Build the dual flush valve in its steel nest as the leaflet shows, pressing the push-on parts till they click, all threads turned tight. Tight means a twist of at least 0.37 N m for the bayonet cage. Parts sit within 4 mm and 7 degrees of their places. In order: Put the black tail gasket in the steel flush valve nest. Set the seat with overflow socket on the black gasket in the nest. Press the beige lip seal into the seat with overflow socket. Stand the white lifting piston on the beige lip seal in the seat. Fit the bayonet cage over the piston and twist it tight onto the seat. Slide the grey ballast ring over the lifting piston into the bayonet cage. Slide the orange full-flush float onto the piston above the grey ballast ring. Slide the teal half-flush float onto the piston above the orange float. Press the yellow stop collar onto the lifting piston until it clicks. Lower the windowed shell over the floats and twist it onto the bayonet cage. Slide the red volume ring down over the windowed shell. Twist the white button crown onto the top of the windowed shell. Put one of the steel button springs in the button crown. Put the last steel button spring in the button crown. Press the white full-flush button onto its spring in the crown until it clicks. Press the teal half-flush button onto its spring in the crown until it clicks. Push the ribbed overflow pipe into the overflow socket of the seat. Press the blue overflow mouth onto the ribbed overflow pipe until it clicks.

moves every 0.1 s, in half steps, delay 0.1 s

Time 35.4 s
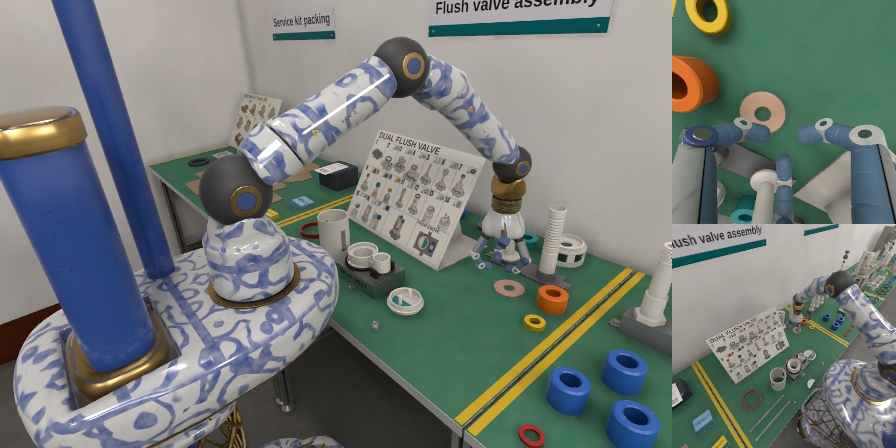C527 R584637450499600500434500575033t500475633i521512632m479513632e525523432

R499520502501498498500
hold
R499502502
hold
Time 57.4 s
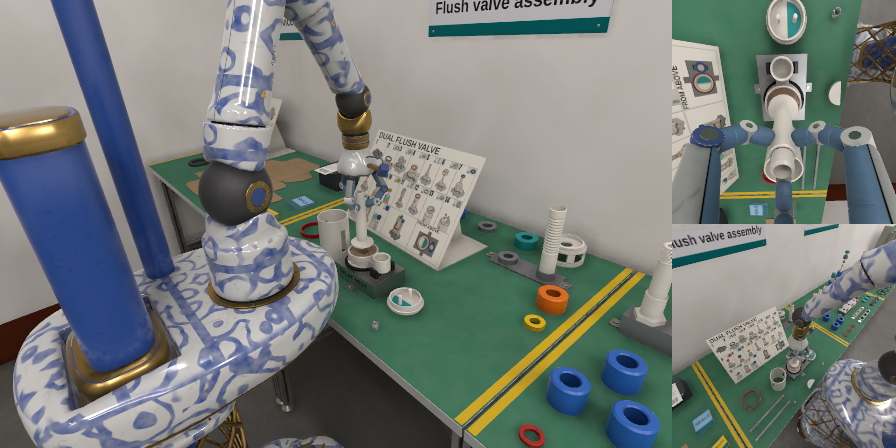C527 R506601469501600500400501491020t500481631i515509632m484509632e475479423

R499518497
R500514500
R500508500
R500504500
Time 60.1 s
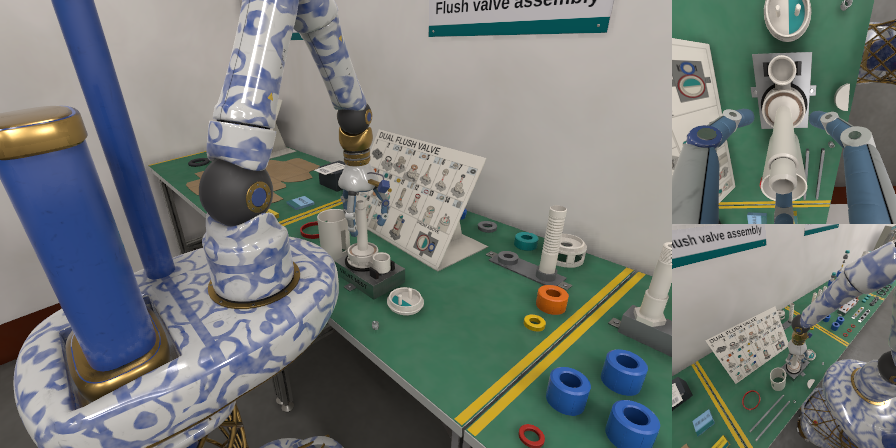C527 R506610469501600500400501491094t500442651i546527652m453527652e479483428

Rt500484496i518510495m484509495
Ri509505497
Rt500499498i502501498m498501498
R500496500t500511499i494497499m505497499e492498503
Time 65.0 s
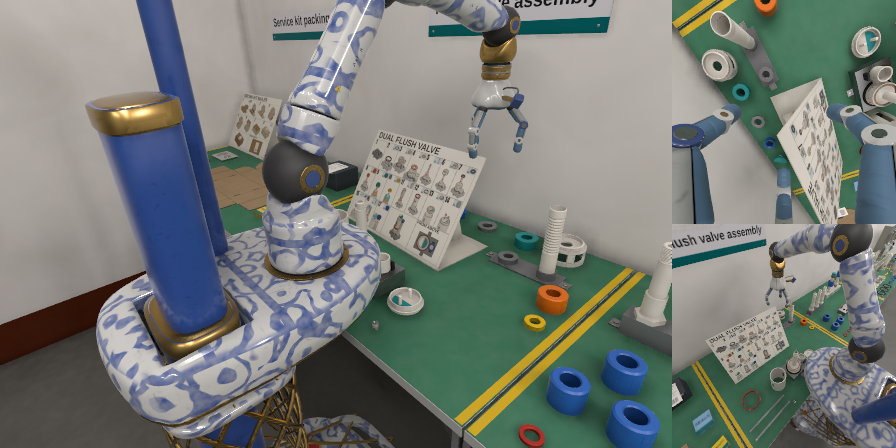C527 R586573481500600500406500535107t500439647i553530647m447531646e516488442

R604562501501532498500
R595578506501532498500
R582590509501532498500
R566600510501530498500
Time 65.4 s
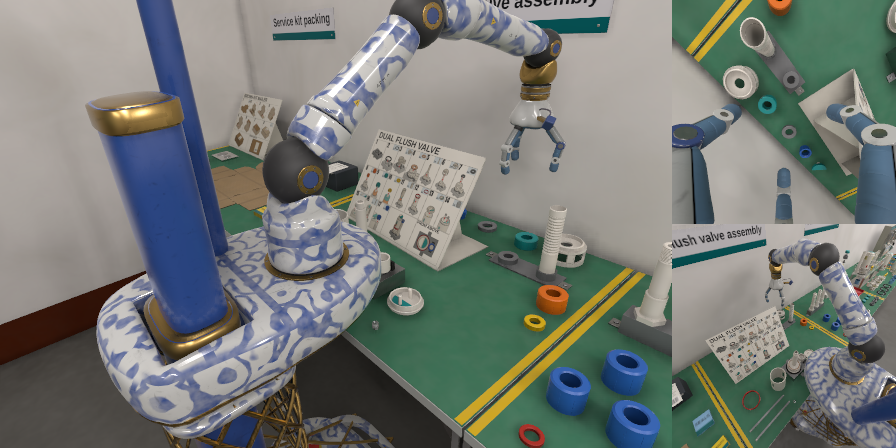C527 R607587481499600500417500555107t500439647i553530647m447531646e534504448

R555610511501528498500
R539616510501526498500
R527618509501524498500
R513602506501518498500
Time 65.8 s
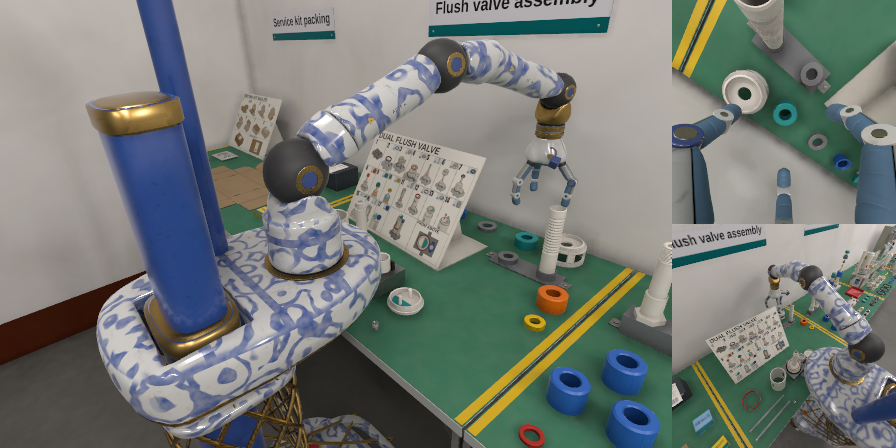C527 R618610483499600500430499571107t500439647i553530647m447531646e546525452

R505580504502512496500
R501556503
R499536502501502498500e503518508
R500518500e498510508
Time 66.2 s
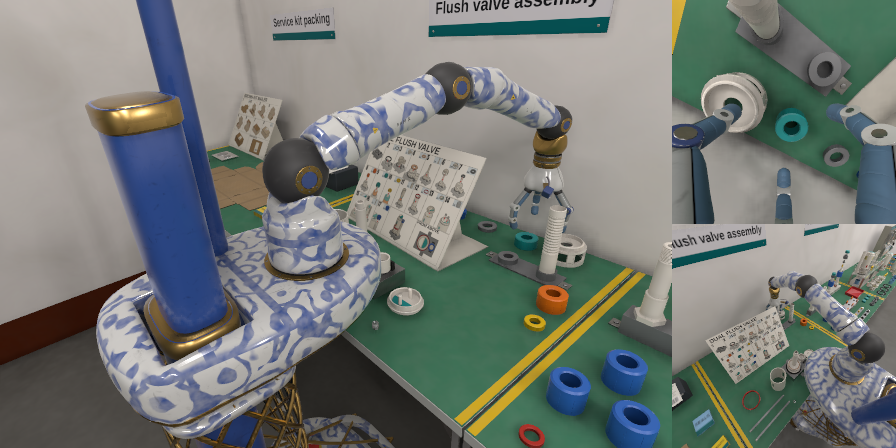C527 R619625484500600500435500576107t500439647i553530647m447531646e549535453

R500508500
hold
hold
hold
R502504501
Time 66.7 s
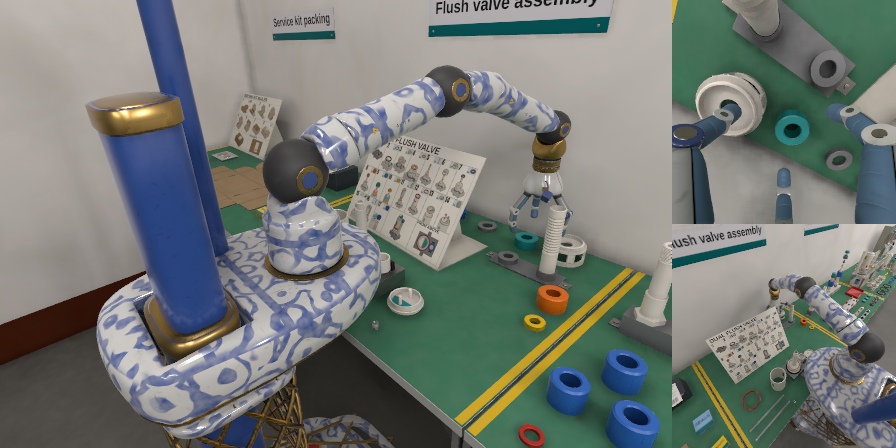C527 R619627484500600500435500576107t500439647i553530647m447531646e549537454

R504510502
R502520501
R500524500
R500522500
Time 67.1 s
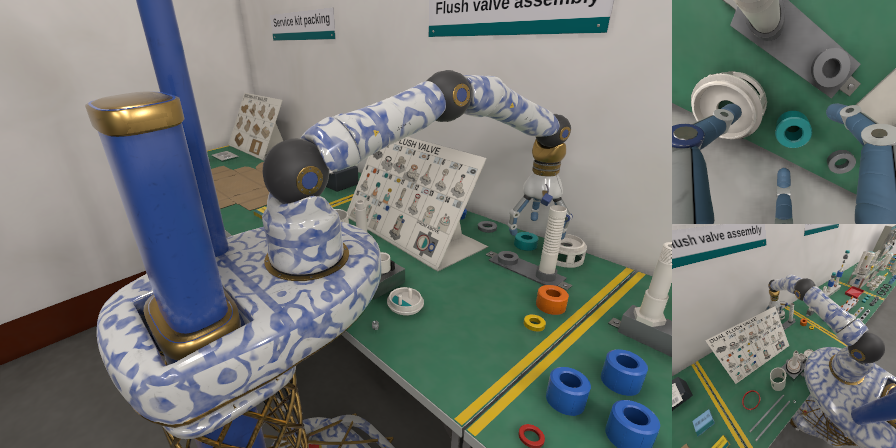C527 R620630484500600500435500576107t500439647i553530647m447531646e550539454

R500516500
R500510500
hold
R497502501
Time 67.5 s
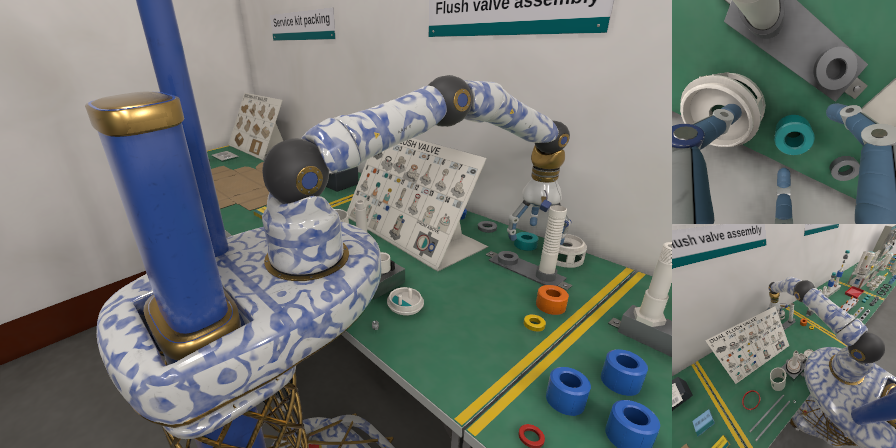C527 R620633484500600500435500576107t500439647i553530647m447531646e550541454

R493500501
R488500501
R485500499
R480500499
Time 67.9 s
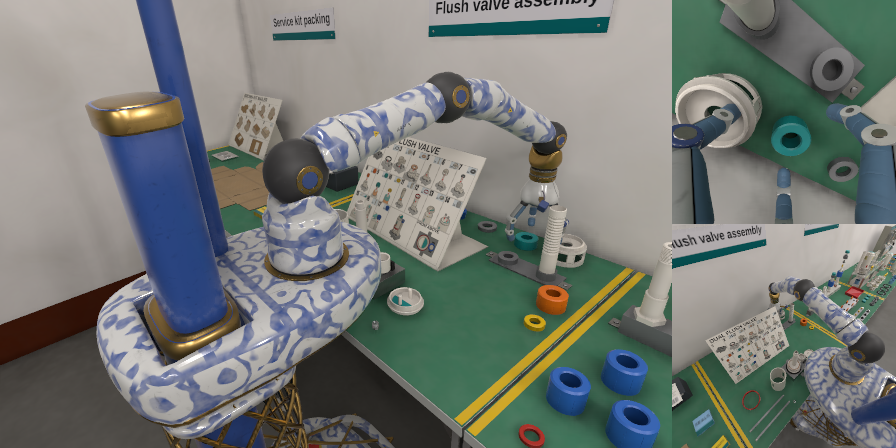C527 R618633484500600500435500576107t500438647i553530647m447531646e550540455

R476500499499500502500
R478500500
R482500500t500501499
R487498500
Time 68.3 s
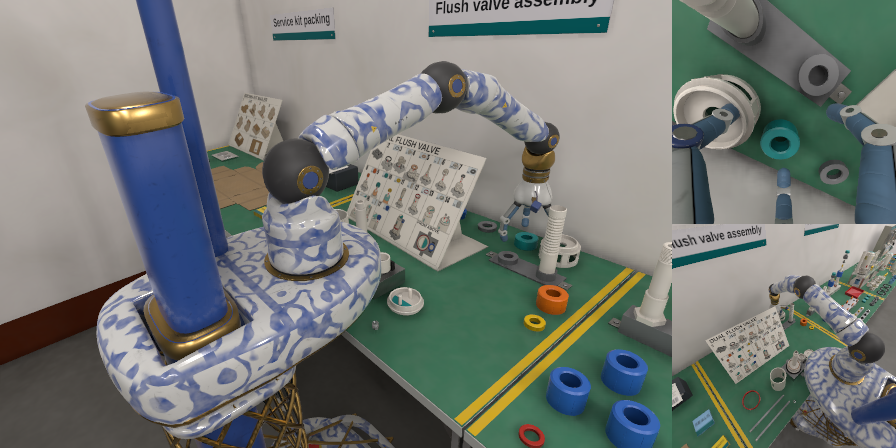C527 R614634484500600500435500576107t500438647i553530647m447531646e548535456

R491500500
hold
Rt500500501
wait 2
R500492500
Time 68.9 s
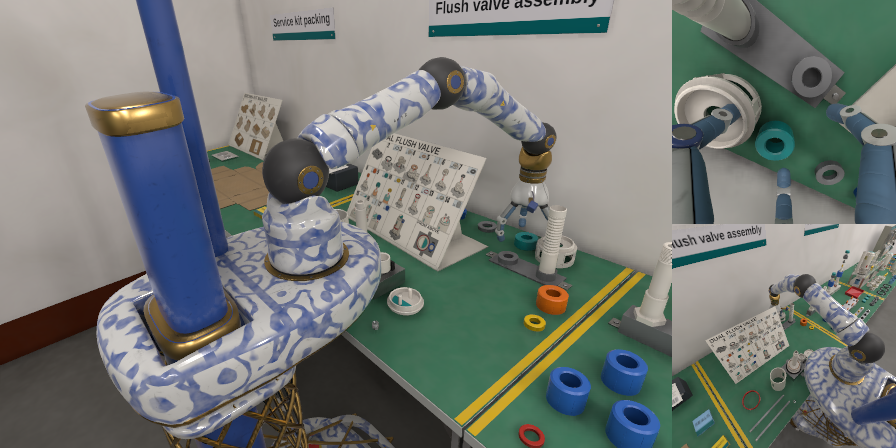C527 R612634484500600500435500576107t500438647i553530647m447531646e547533456

R500484500
R500480500
R500482500
R500490500
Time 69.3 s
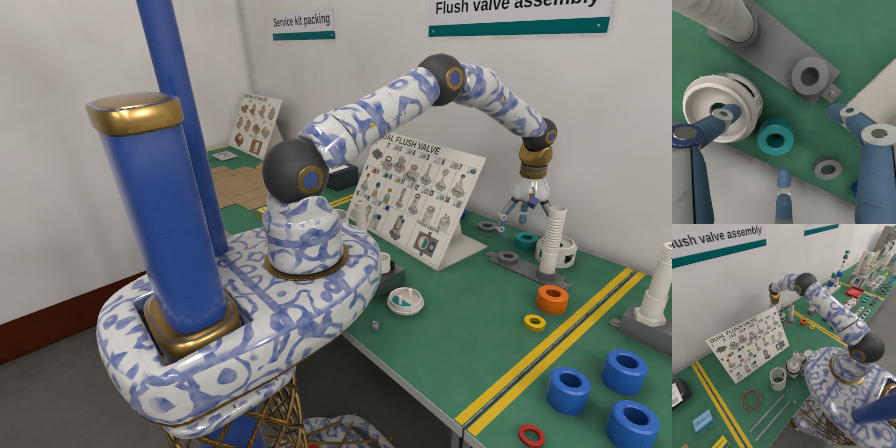C527 R612630484500600500435500576107t500439647i553530647m447531646e546531456

hold
hold
R501486498t500503500i498499500m503499500
R504470497500498500500t500505500i496498500m505497500
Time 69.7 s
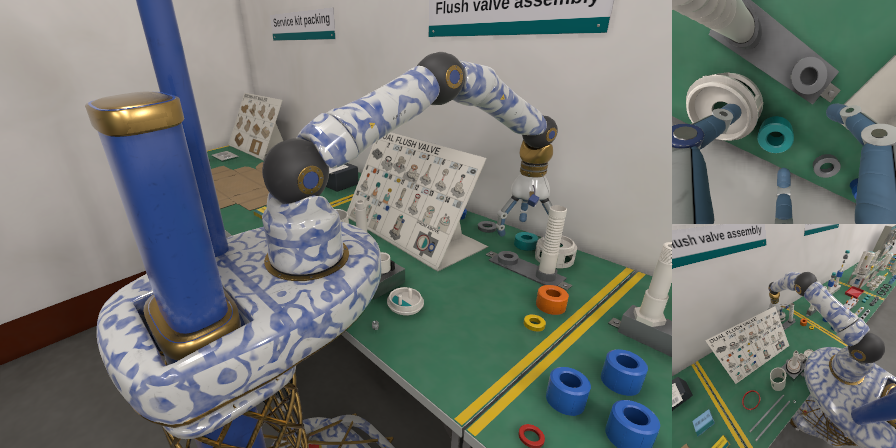C527 R612630484500600500435500576107t500439647i553530647m447531646e546531456

R513452491500492500500i496498500
R528444483500488500500i496498500m505497500
R554458466500484500500t500502500i496498500
R573482451501480498500
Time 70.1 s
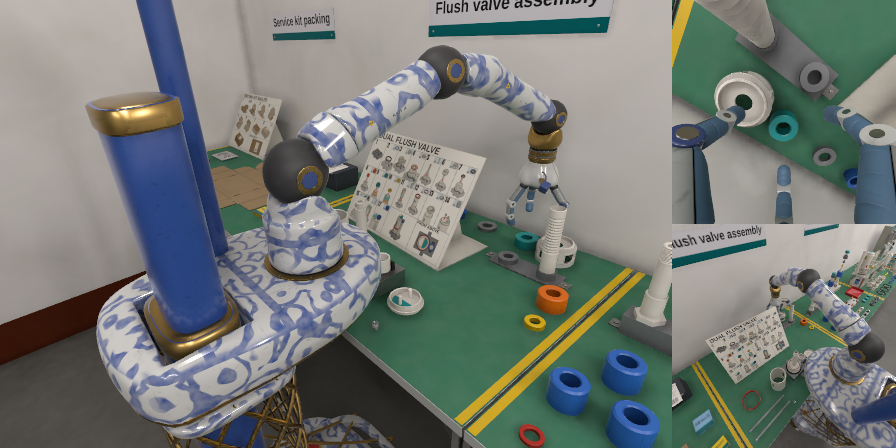C527 R617619482500600500430500572096t500443647i549528647m452527646e546528453

R565514454501484498500t500502500
R543532466500490500500t500499500
R519536483500494500500t500509500i487492499m514492499
R507528495t500501500i499499500m501500500
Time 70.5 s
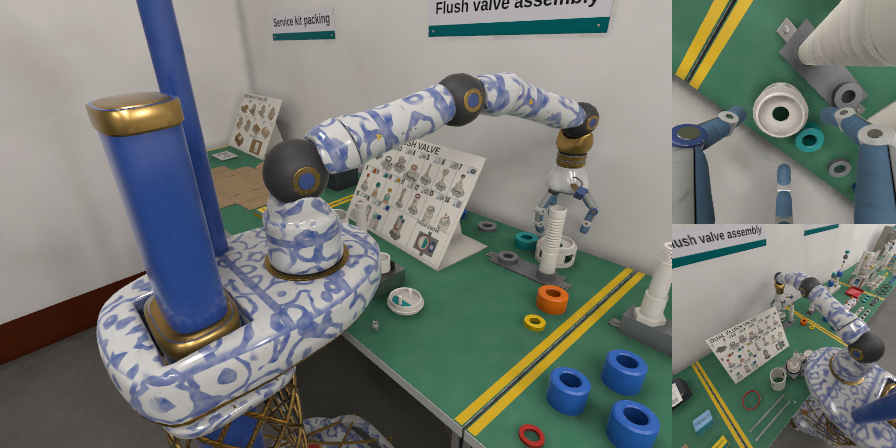C527 R628623473500600500423500564092t500444647i546527647m454527646e554540447

R500516500t500508499i491495499m508495499
R500508500t500498499i506503500m494504500
Rt500498500
hold
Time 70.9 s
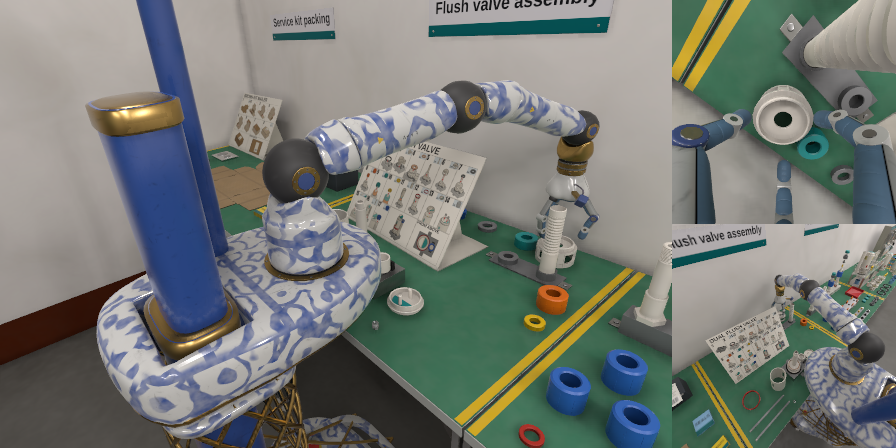C527 R629626473500600500423500564081t500450646i541524646m459524646e554543446

Ri503502500
hold
hold
R501504498
R501512498499500502500
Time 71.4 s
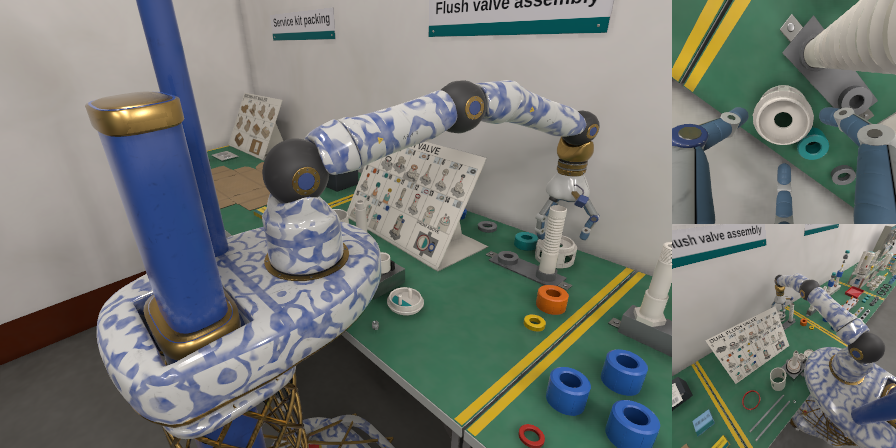C527 R629626473500600500423500564090t500447647i546526646m455527646e554543446

R501520498
R501526498
R501522498
R500518500
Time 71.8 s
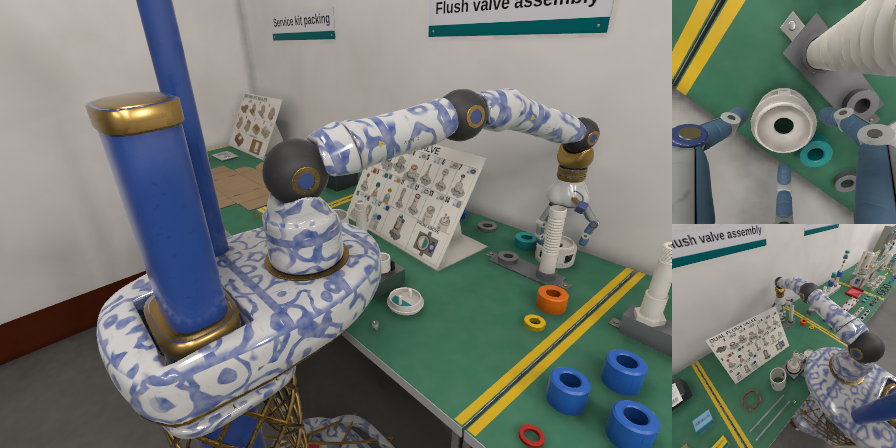C527 R629630472499600500423500564090t500447647i546526646m455527646e555547446

R500510500
R500506500
hold
hold
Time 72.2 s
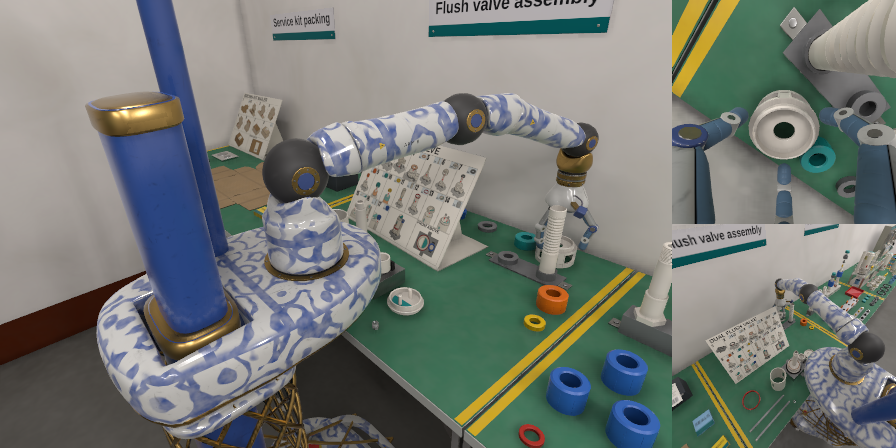C527 R629633472499600500423500564090t500447647i546526646m455527646e555549446

hold
Rt500505500i495497500m505497500
hold
Rt500505500
Rt500502500i497499500
Rt500508499i490495499m509494499
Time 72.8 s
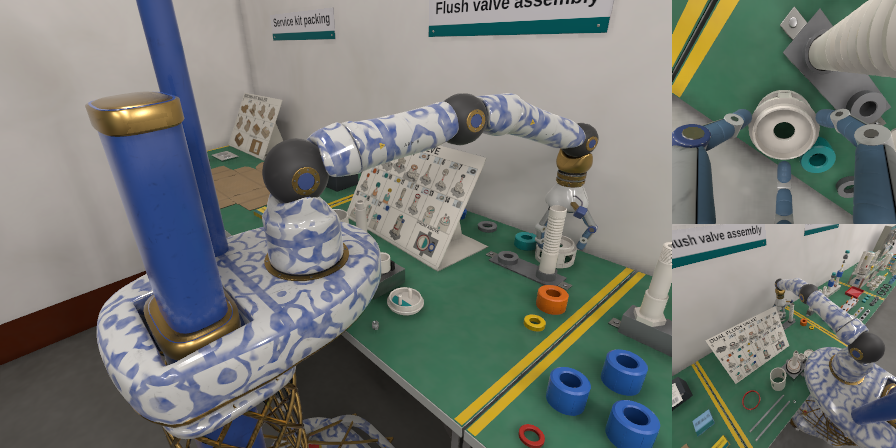C527 R629632472500600500423500564080t500451647i542524646m459524646e555549446

Rt500503500i497498500m503498500
Rt500501500i501500500m499500500
R500502500t500497501i504502501
R500504500t500498500m497502501
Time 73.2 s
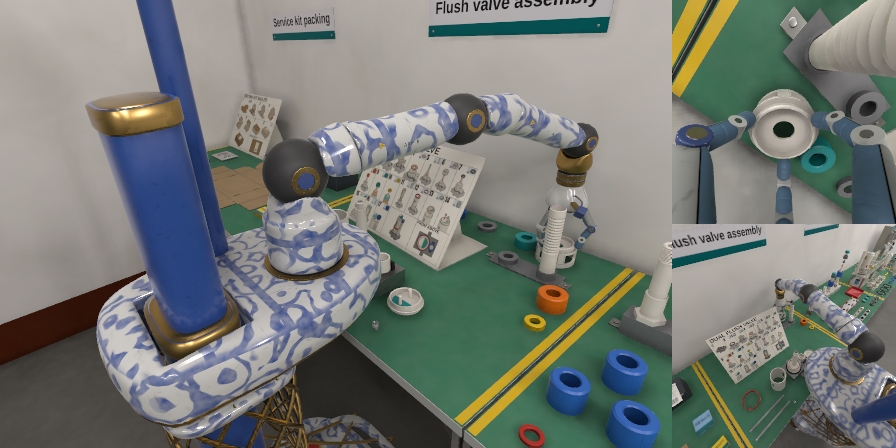C527 R629632472500600500423500564072t500455647i538522646m462522646e555549446

R500506500i501501500
R498506499
R498506499
R500504500m501500500
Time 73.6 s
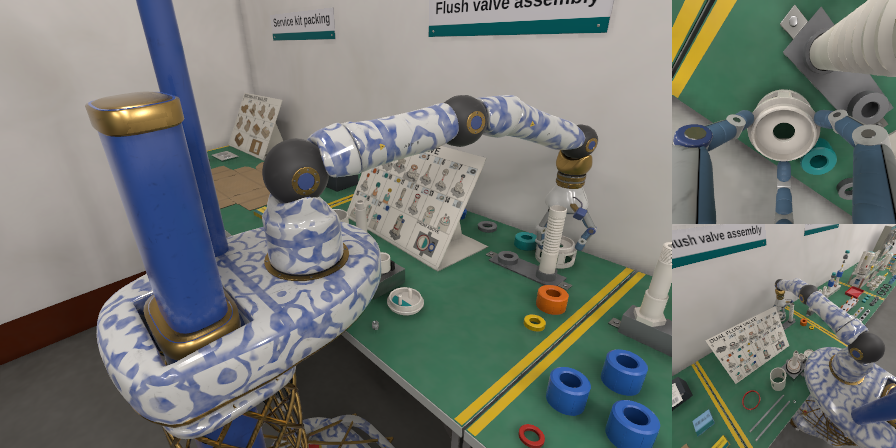C527 R629634472500600500423500564078t500453647i540523647m459524647e556549446

hold
Rm501499500
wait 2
Ri496497500
hold
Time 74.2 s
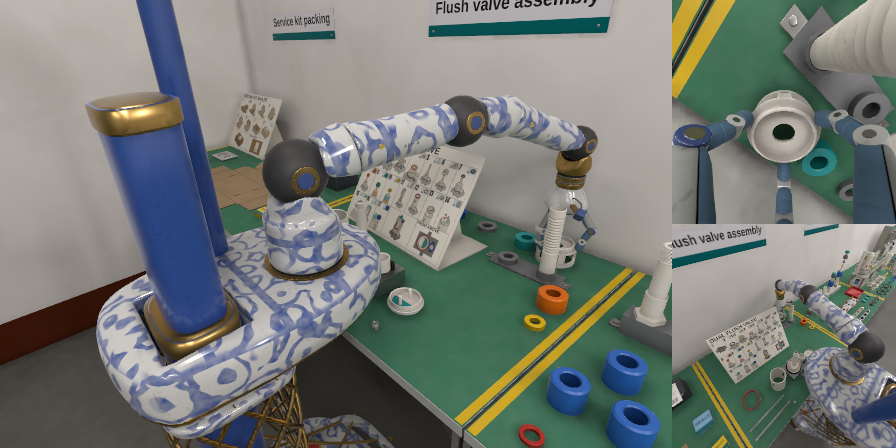C527 R629634472500600500423500564077t500453647i540523647m459524647e556550446

Ri499500500
Rt500507499i494497499m508495498
hold
Ri493496499m508496499
Rt500507499i491495499m508495499
Rt500508499i490494498m510495499
Rt500509499i489494498m511494498
Rt500510499i488493498m512493498
Rt500511499i487492498m513492498
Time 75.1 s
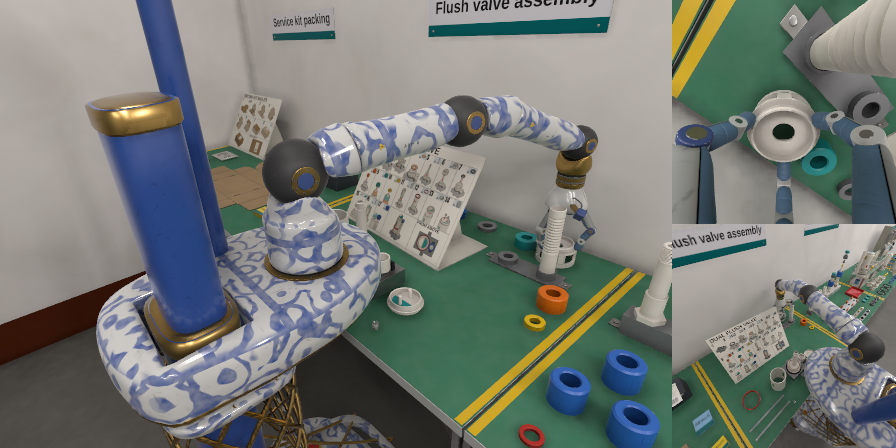C527 R629634472500600500423500564070t500457646i537522646m463522646e556550446

Rt500511498i485491497m514492497
Rt500512498i484491496m515491497
Rt500513497i483490495m516490496
Rt500514497i482489495m517490496
Rt500515497i481489495m519489496
R500500500t500516496i480488494m520488495
R500492500t500517496i478487493m521488494
R500476500501500498500
R500458500
R500438500501498498500
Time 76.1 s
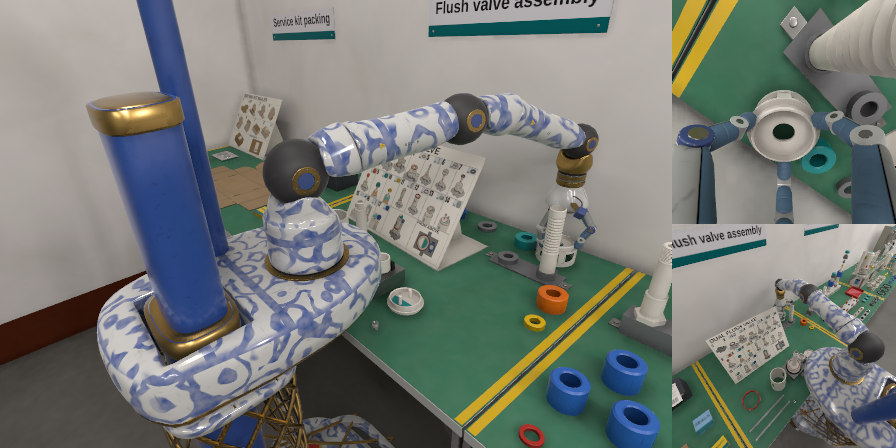C527 R629632472500600500423500564069t500457646i537521646m463522646e555547446

R500420500502498496500
R497400501502498496500
R493380501500496500500
R485374499499494502500e475434501
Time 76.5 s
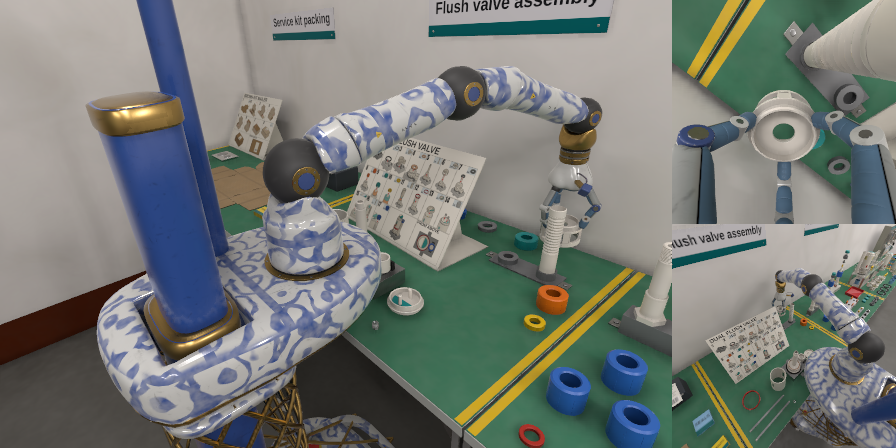C527 R629616472503600501422501563069t500457646i537521646m463522646e553535445

R472374498499494502500
R456380499499494502500t500517496i477488493m521487494
R438388499498494504500
R423398498497492505500
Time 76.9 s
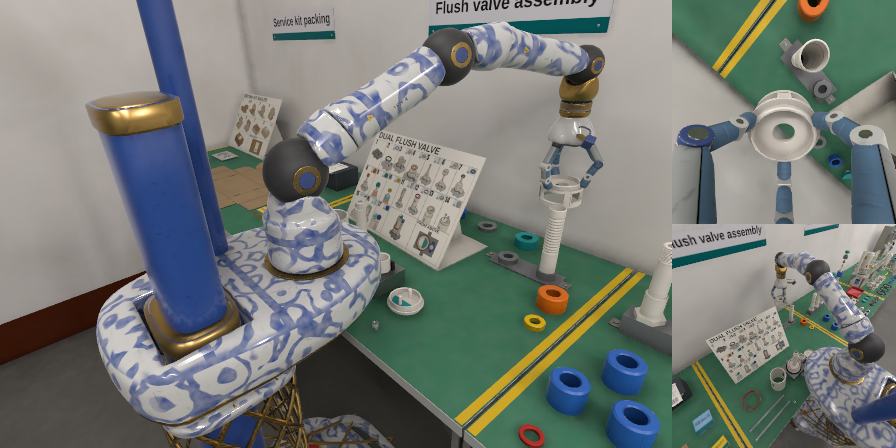C527 R623590472502600501420501560069t500457646i537521646m463522646e546518445

R407408499498492504500
R398424499498492504500
R388436501498492504500
R381450502498492504500
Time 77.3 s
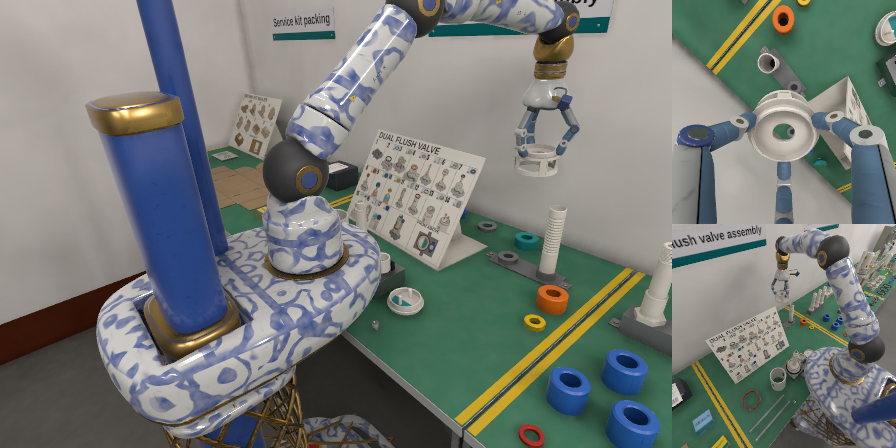C527 R604571472500600500417500555069t500457646i537522646m463522646e530497442

R376460504499494502500
R374470503499494502500
R371480504499492502500
R370488506498492504500
